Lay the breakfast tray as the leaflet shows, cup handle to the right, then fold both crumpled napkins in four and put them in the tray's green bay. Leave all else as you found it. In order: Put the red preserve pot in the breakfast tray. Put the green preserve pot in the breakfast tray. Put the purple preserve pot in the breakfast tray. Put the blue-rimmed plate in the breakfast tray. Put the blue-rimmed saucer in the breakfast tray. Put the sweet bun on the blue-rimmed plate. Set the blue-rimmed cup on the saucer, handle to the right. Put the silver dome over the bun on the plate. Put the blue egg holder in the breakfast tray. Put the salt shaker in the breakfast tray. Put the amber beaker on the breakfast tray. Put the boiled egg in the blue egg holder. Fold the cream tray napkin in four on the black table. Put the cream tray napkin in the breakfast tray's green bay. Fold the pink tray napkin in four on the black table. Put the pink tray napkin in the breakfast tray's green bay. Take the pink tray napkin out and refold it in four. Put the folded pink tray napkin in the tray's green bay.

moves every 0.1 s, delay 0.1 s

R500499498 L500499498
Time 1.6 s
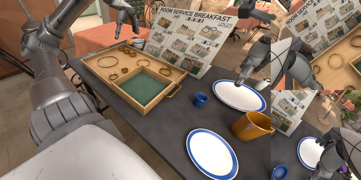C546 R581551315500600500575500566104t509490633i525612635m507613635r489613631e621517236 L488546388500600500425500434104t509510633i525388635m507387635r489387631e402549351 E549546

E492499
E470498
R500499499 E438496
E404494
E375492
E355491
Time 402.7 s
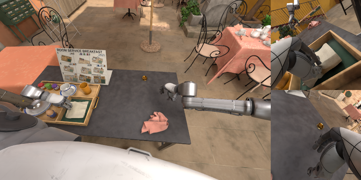C555 R553665351500600499455501589051t513517634i526584635m507585635r489544571e630580279 L374679334525597498403525508004t517458632i525438634m506438634r489456565e359565298 E514554

Lt497517502i501487501m501486502r500501506
Lt498510501i500493501m500493501r500500505
Lt499503500i500498500m500498500
hold
hold
hold
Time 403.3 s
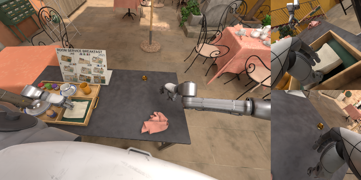C555 R553665351500600499455501589051t513517634i526584635m507585635r489544571e630580279 L374679334525597498403525508027t515471634i526428636m507428635r489456571e359565298 E514554

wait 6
L500495499
L500491499
L499485499
L499481499
L499477499
L501475499500500501500
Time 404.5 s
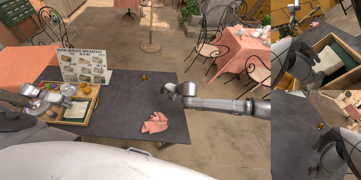C555 R553665351500600499455501589051t513517634i526584635m507585635r489544571e630580279 L374671334524597498403524508027t515471634i526428636m507428635r489456571e357558296 E514554

L503475499500497505500
L506474499500494508500
L508474498500492510500
L510474498500491510500
L511476498500491509500
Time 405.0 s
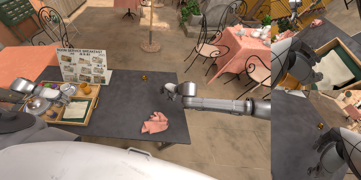C555 R553665351500600499455501589051t513517634i526584635m507585635r489544571e630580279 L375660334512599500401512499027t515471634i526428636m507428635r489456571e354541289 E514554

L510479499500492508500
L507484499500495507500
L505489499500497505500
L503494499500498502500
hold
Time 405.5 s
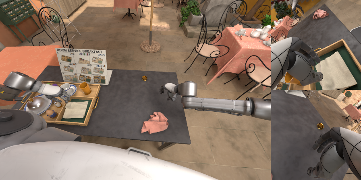C555 R553665351500600499455501589051t513517634i526584635m507585635r489544571e630580279 L378652334499600500401499489027t515471634i526428636m507428635r489456571e353533283 E514554

hold
hold
hold
hold
Le498506498
Le496508493
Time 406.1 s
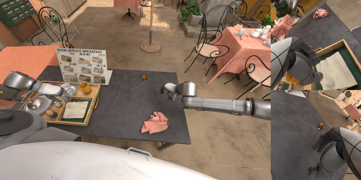C555 R553665351500600499455501589051t513517634i526584635m507585635r489544571e629580279 L379652334500600500401500488027t515471634i526428636m507428635r489456571e353533282 E514554

hold
Le497507495
hold
Le497508495
Le496511493
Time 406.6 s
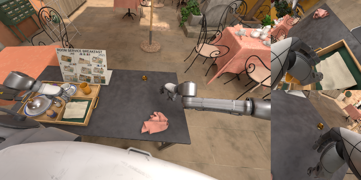C555 R553665351500600499455501589051t513517634i526584635m507585635r489544571e630580279 L379652334500600500401500488027t515471634i526428636m507428635r489456571e351536279 E514554

Le496511492
Le496511492
Le496512492
Le495515489
Le495517488
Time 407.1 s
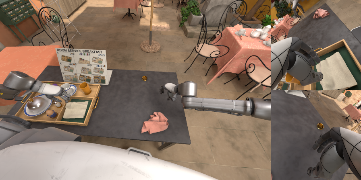C555 R553665351500600499455501589051t513517634i526584635m507585635r489544571e630580279 L378652334500600500401500488027t515471634i526428636m507428635r489456571e349541274 E514554

Le495518487
L501498499e495520486
Le495524484
Le496528482
Le497531482
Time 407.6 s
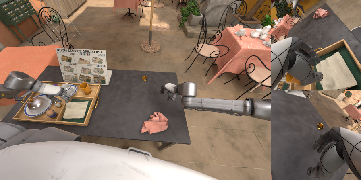C555 R553665351500600499455501589051t513517634i526584635m507585635r489544571e630581279 L379652334500600501401500488027t515471634i526428636m507428635r489456571e347551266 E514554

Le498533483
Le500537483
Le502541484
Le505542485
Le505534490
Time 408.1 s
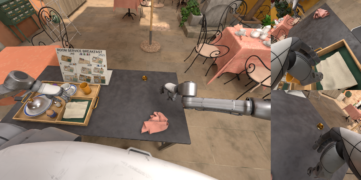C555 R553665351500600500455501589051t513517634i526584635m507585635r489544571e630580279 L378652334500600501401500488027t515471634i526428636m507428635r489456571e347569256 E514554

hold
hold
hold
hold
hold
L501499499500499500500
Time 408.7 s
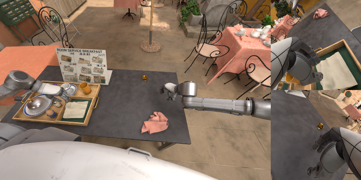C555 R553664351500600500455501589051t513517634i526584635m507585635r489544571e630580279 L379652334500600501401500488027t515471634i526428636m507428635r489456571e347573255 E514554

L503499500501497500500
L505499503502492499500e499496499
L508499506502487499500e498491498
L510499508502482498500e497486498
L511500509503477498500e497484496
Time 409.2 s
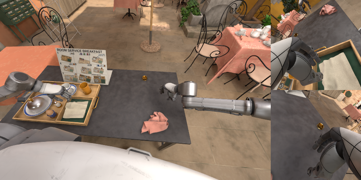C555 R553664351500600499455501589051t513517634i526584635m507585635r489544571e630580279 L382652337501600503406502467027t515471634i526428636m507428635r489456571e347569254 E514554

L510500509503472497500e497483496
L507500508502469496500e497480496
L503502505501466496500e497478496
L498504502500463496500e498479497
L493506497499462497500e498479498
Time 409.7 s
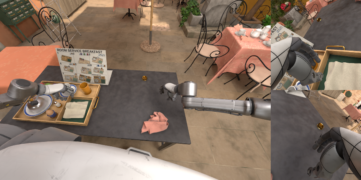C555 R553665351500600499455501589051t513517634i526584635m507585635r489544571e630581279 L384654341505600505435507425027t515471634i526428636m507428635r489456571e345559252 E514554

L487507492498463499500
L484509487498465500500
L482508485498468501500
L482508483497472502500
L483506483497478503500
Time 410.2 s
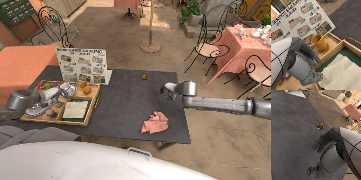C555 R553664351500600500455501589051t513517634i526584635m507585635r489544571e630580279 L375657336503600502488503401027t515471634i526428636m507428635r489456571e345548252 E514554

L487504486498484503500
L493502490499491502500
hold
L500498498500499501500
L500498499
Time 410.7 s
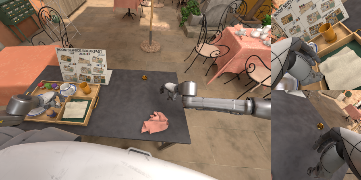C555 R553664351500600500455501589051t513517634i526584635m507585635r489544571e630580279 L371659332500600501503501400027t515471634i526428636m507428635r489456571e345545253 E514554

hold
Lt500501500i500499500m500499500
L501501499t499505500i500495500m500495500
L501503499t499508500i500492500m500492500
L500506499t498510500i500490500m500490500
L499509498t498511500i500489500m500489500
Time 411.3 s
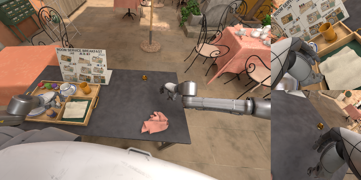C555 R553664351500600499455501589051t513517634i526584635m507585635r489544571e630580279 L371660332500600501503500400041t514478634i526420636m507420635r489456571e345547253 E514554

L500510499t498511500i500489500m500489500
L500510498t498511500i500489500m500489500
L500510498
L500510499
L500510499
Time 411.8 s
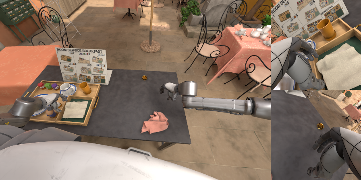C555 R553664351500600500455501589051t513517634i526584635m507585635r489544571e630580279 L371666332500600501503501400069t512491634i526406636m507406635r489456571e345554252 E514554

L500510499
L500509499
L500510498
L500510498
L500510499
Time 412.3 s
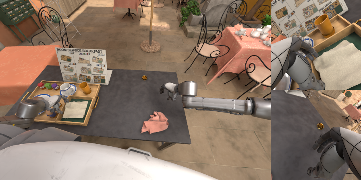C555 R553664351500600500455501589051t513517634i526584635m507585635r489544571e630580279 L371672332500600501503501400070t512492634i526406636m507406635r489456571e345560251 E514554

L500507499
L501504499
L501502499
hold
hold
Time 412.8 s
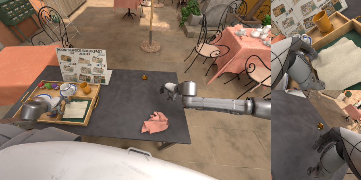C555 R553664351500600499455501589051t513517634i526584635m507585635r489544571e630580279 L371675332500600501503501400070t512492634i526406636m507406635r489456571e345563250 E514554

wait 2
L500500498
L500502498
L501504499
L501504499501501501500
L501504499
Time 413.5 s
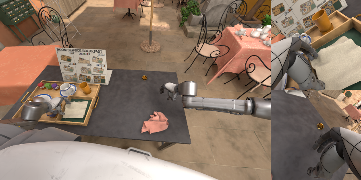C555 R553664351500600499455501589051t513517634i526584635m507585635r489544571e630580279 L371677332499600501503501400070t512492634i526406636m507406635r489456571e346565250 E514554

L501504499
L501504499
L500503499
L500504499
L500504499
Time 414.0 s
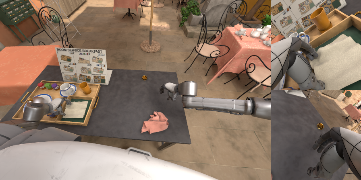C555 R553664351500600499455501589051t513517634i526584635m507585635r489544571e630580279 L371680332499600501503501400070t512492634i526406636m507406635r489456571e346568249 E514554

L501504498
L501504498
L501504499
L500504499
L500504499
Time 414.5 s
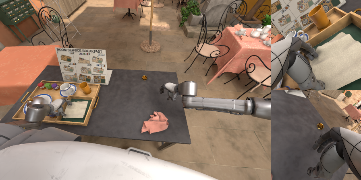C555 R553664351500600500455501589051t513517634i526584635m507585635r489544571e630580279 L370682332499600501502501400070t512492634i526406636m507406635r489456571e347571249 E514554

L501504499
L501504499
hold
hold
L500499499
Li500500499
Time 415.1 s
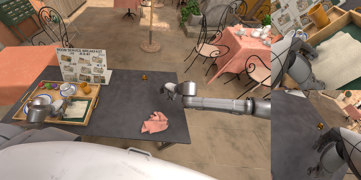C555 R553664352500600500455501589051t513517634i526584635m507585635r489544571e629580279 L370683333499600502503502400069t512492634i525406636m507407635r489456571e347573248 E514554

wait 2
Lm500498501
hold
L501498499i500500501
L501494498
L500489498m500498500
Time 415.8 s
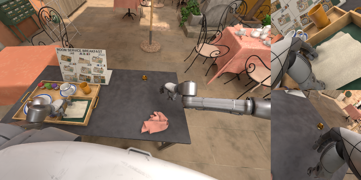C555 R553664351500600499455501589051t513517634i526584635m507585635r489544571e630580279 L371682332499600501503502400070t512492634i525406636m507406636r489456571e347572248 E514554

L500482499m500499500
L501477499499499499500m500501500
L501474499
L502474498
L505474497
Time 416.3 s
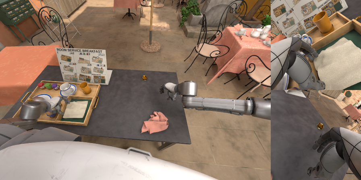C555 R553664351500600499455501589051t513517634i526584635m507585635r489544571e630580279 L371670332500600501504501400070t512492634i525406636m507406636r489456571e345560250 E514554

L508476496
L511479496
L511483496
L508487497e501485509
L505492498e501490508
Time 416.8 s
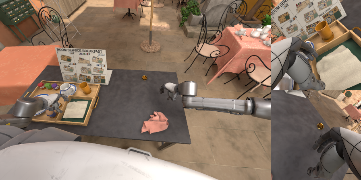C555 R553664351500600499455501589051t513517634i526584635m507585635r489544571e630580279 L375662331500600501504501400070t512492634i525406636m507406636r489456571e345550252 E514554

Le500495504
hold
hold
hold
Le499505495
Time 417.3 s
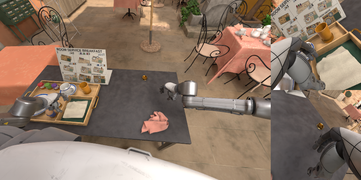C555 R553663351500600500455501589051t513517634i526584635m507585635r489544571e630579279 L376661331500600500503500400070t512492634i525406636m507406636r489456571e345548253 E514554

Le499513486
Le499520477
Le500523474
L500498498e502526475
Le504529476
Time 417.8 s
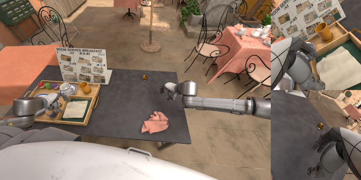C555 R553664351500600500455501589051t513517634i526584635m507585635r489544571e630580279 L375661331501600500503500400070t512492634i525406636m507406636r489456571e345558242 E514554

Le505530475
Le507532475
Le510536475
Le513540475
Le516542477
